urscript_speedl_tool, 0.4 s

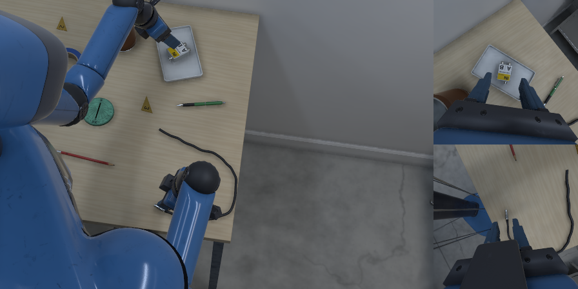R -74 1255 489, -36 92 16, 40 0 92, 30. L -91 1246 978, 39 88 25, 55 -1 -83, 60. Base. Camera 1359, 3 89 45, 100 -4 0

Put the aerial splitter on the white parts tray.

halt
